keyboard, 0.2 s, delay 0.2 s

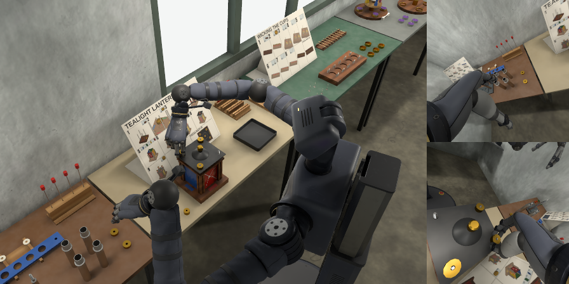R -121 1097 1067, 0 100 0, -15 0 -99, 16, tips 16 30 124, 24 60 126, 7 63 125, -10 43 56, -22 42 51. L -204 939 640, 0 100 0, 90 0 -44, 96, tips 15 12 123, 21 -106 124, 4 -106 125, -13 -107 122, -28 -104 102. Base. Camera 1287, 0 70 71, 100 0 0

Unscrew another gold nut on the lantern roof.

R> e12 z6 thumb 0 -3 0 index 0 3 0 middle -1 4 0
